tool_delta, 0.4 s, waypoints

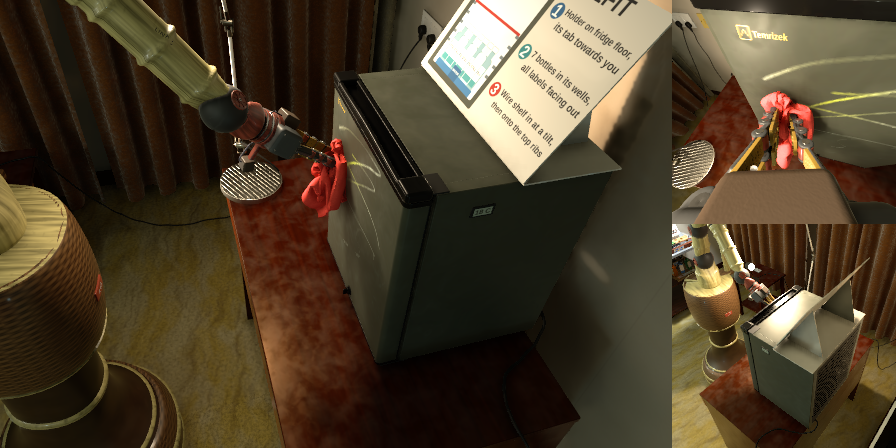R 8 668 902, 64 65 41, 54 0 -84, 14. Base. Camera 1780, 3 69 72, 100 -5 0

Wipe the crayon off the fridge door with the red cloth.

R488600476499501500494 B500500500
